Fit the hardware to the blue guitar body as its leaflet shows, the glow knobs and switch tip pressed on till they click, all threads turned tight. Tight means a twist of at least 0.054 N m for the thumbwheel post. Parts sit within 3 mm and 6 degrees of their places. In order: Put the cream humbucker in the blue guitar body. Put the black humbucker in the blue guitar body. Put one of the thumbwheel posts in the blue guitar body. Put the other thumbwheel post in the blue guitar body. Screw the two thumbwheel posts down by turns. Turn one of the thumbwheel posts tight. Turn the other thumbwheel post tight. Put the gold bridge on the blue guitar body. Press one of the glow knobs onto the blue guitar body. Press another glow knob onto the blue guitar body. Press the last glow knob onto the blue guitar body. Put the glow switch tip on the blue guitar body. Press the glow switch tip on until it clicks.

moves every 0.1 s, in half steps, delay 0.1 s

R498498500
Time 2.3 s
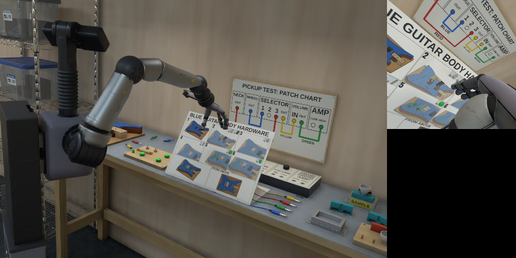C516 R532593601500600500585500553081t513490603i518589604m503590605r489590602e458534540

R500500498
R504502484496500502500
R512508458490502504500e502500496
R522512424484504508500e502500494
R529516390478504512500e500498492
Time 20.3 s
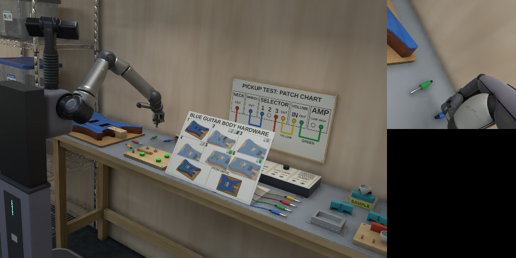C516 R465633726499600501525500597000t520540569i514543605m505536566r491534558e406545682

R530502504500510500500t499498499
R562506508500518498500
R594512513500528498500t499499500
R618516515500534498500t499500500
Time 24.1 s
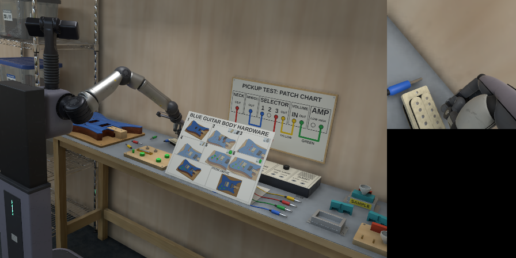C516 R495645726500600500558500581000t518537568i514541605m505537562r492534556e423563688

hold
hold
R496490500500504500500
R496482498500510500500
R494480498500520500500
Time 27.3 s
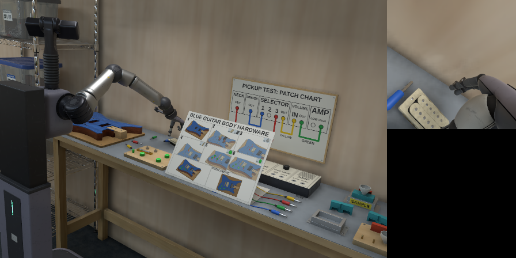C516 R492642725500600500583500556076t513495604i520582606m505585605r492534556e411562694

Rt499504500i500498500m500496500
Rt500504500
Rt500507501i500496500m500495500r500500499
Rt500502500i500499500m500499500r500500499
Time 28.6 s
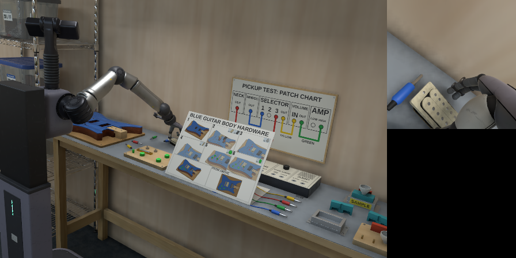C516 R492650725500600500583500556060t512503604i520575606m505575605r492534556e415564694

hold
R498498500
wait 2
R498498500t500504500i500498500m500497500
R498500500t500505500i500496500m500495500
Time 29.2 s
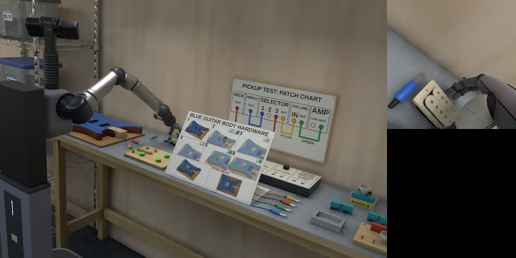C516 R492651725500600500583500556060t512503604i520575606m505575605r492534556e415564694

Rt500505500m500495500
Rt500505500i500496500m500495500
Rt500505500i500496500m500495500
Rt500505500i500496500m500495500
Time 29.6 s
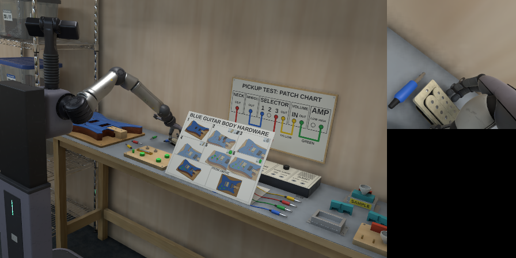C516 R492652725500600500583500556048t513509604i520571606m505569605r492534556e415565694

Rt500504500i500496500m500495500
Rt500499500i500495500m500498500
Ri500495500m501500500
Rt500501500i500499500m500499500
Rt501511499i500498499m500495499r500500499
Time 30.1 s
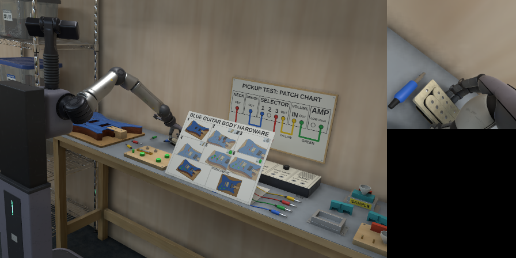C516 R492652725500600500583500556043t512510604i520565606m505566606r492534556e415565694

Rt501519497i499494499m500492498r500500497
Rt501522496i499491498m500490497
Rt501520496
R498492500t501521496i499489498m499488497r500500498
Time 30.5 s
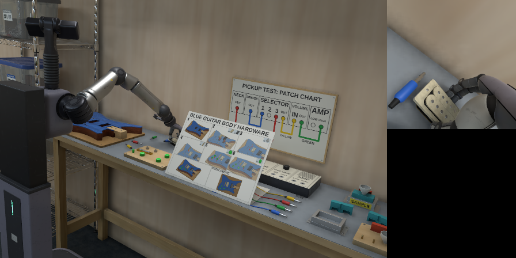C516 R492652725500600500583500556040t513513604i520565605m506565605r492534553e415565694

R496482500r500500498
R494462500500498500500r500500498
R486444502500494500500
R460436510500482500500r500500498
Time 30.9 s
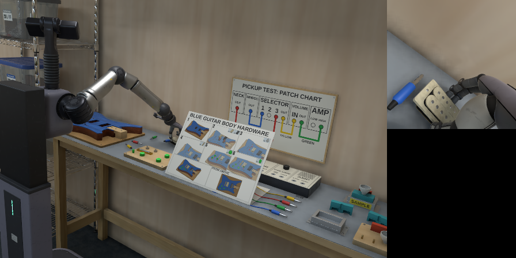C516 R492649725500600500582500557040t513512604i520565605m505565605r492534551e415564694

R432438518500470500500e470434468
R408446525500458500500e468426458
R396454529500452500500r500501498e468430456
R390460531500450500500e474436452
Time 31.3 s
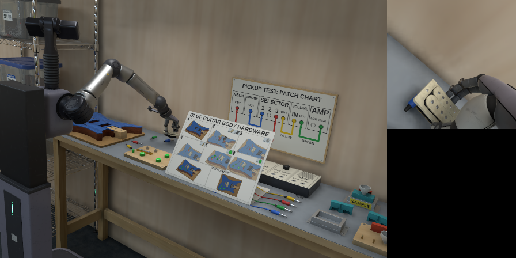C516 R482640728500600500572500569040t512512604i520565605m505564605r492534549e410555690

R390464533500448500500e476442452
R390464533500448500500
R390466531500448500500r500501499
R388468531500448500500
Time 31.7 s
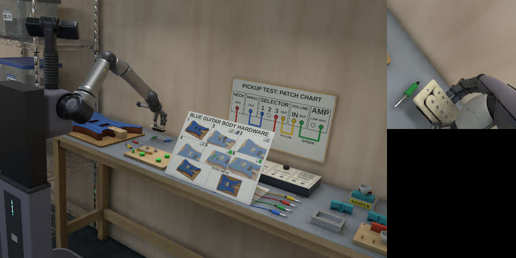C516 R465634733500600500551500586040t512512604i520565605m505564605r492535548e406546683

R388470531500448500500e460474480
R386476533500448500500e466478482
R386480533500450502500e480478478
R384484533500450502500
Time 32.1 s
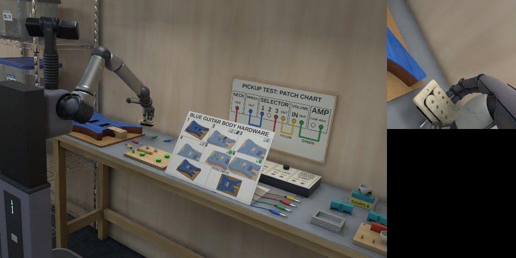C516 R448630738501600500525500597040t512512604i520565605m505564605r492536547e400541679

R386488533500450502500
R384492533500448500500
R384496533500448500500e496496492
R382500533500448500500
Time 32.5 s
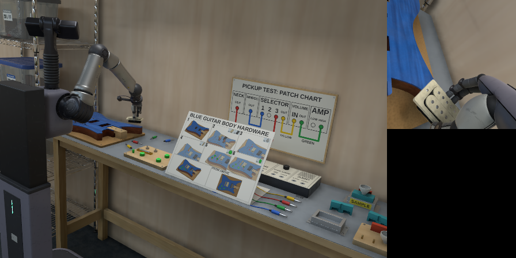C516 R430629744500600500498500600040t512512604i520565605m505564605r492536547e398538676

R384502533500448500500
R384502533500448500500e498506510
R384502535500448502500e500508514
R382504535500450502500e500512518
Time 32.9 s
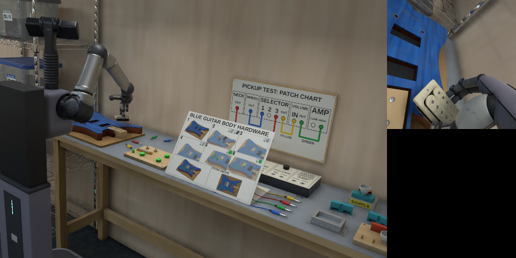C516 R412629749501600500470501595040t512512604i520565605m505564605r492536547e396538676

R384504533500450502500e502516522
R382504533500450500500e498518526
R384504533500450500500e502522528
R386502533502450500500e500526532
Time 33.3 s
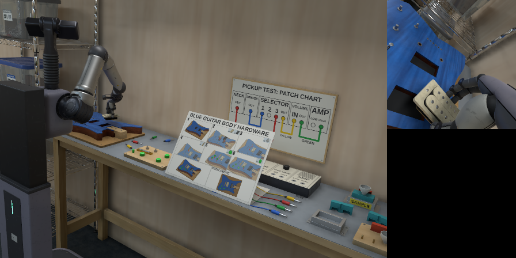C516 R394630754500600499445501584040t512512604i520565605m505564605r492536547e396540679

R390502531500452502500e500530534
R402504527500456502500e500530536
R414508524500462500500e504532534
R434520518502470500500e506532534
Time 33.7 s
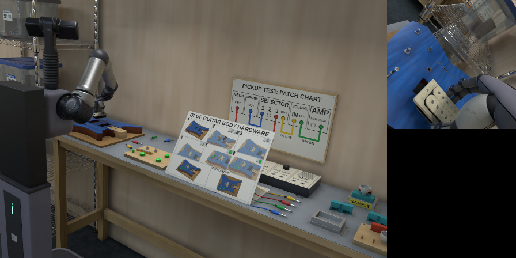C516 R377631759500600499426501567040t512512604i520565605m505564605r492536547e396544684

R452530514502480500500
R472526508
hold
hold
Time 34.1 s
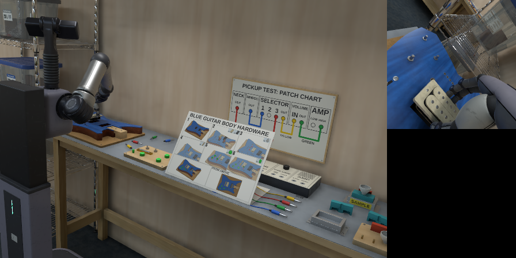C516 R370635761500600500419500558040t512512604i520565605m505564605r492536547e396549689

hold
hold
hold
R500500498
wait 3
R500500500500498500500
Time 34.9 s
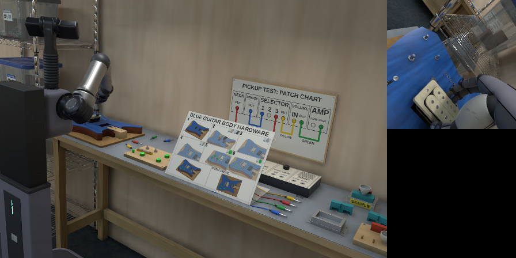C516 R370636761500600500419500558040t512512604i520565605m505564605r492536547e397550690

R500504500
R500508500
R498508500
R498508500
R498508500
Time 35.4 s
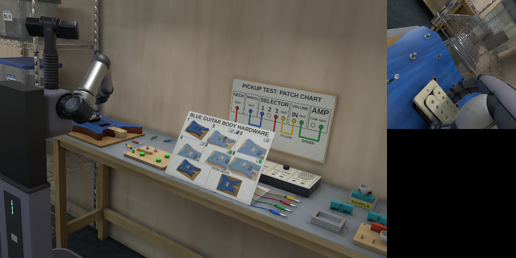C516 R370637762500600500418500557040t512512604i520565605m505564605r492536547e397551690

R498510498
R498510498
R500512498t500522496i499490499r500501500
R500510500
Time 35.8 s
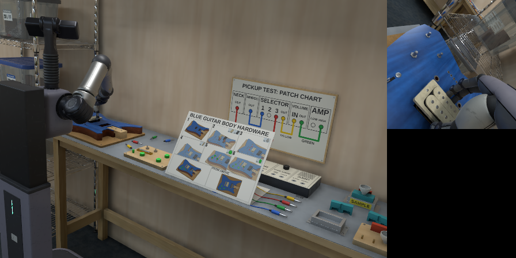C516 R370639762500600500418500557040t512512604i520565605m505564605r492536547e397551691

R500510500
R500510500
R498510500502500500500
hold
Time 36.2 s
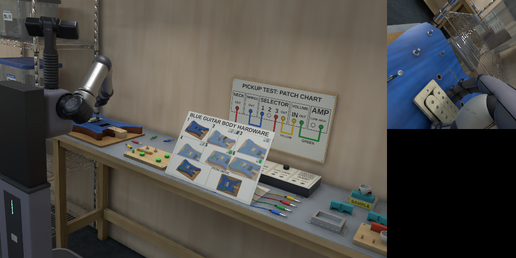C516 R370641762500600500418500557040t512512605i520565605m505565605r492537547e398552692

hold
R500498500
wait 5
Rt501513498i500494499m500494498
Rt500502500i500499500m500499500
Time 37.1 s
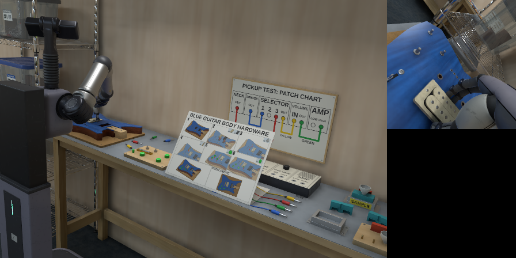C516 R370641762500600501418500557040t512512605i520565606m505565605r492537547e399553692

R500496500t500499500i500501500m500501500
R500490498t500498500i500502500m500502500
R504470496500502500500t500497500i500504500m500503500
R514448490500504500500t500495500i500506500m500506500r500499501
R544444472500514500500t500492500i500509500m500509500r500499504
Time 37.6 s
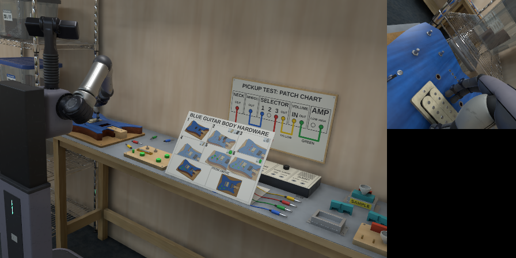C516 R370639762500600501418500558046t512509605i520568606m505568605r492537547e399552691

R580454452500526500500t500494500m500507500r500499504
R610470437498536500500t500497500r500499505
R626482429498540500500i500501500r500499504e554456424
R630488425498542500500r500499504e554462422
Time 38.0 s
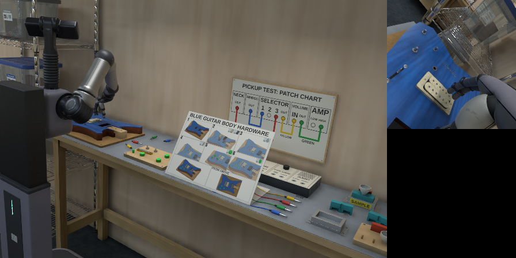C516 R382632755500600501427500568060t512503605i520576606m505575605r492535552e403545683

R630492425500542500500e552468422
R630492423500542500500
R630492423500542500500
R630494425498542500500
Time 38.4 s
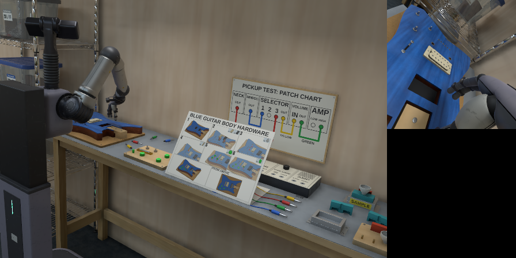C516 R403631743500600501444499583060t512503605i520576606m505576605r492534555e412539671

R630496425498542500500
R630500425498542498500
R630504425498542498500e528496440
R630508425498542498500e526502446
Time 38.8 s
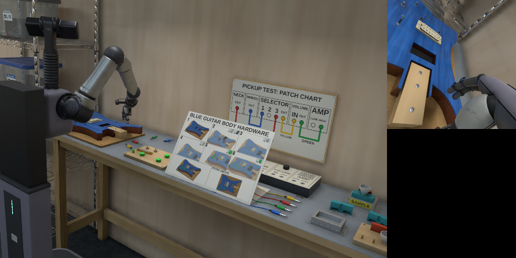C516 R424630731500600501465499594060t512503605i520576606m505576605r492534555e419537659

R632512427498542500500e526504452
R630512427500542500500e528508456
R632512427500542500500
R632512425500544498500
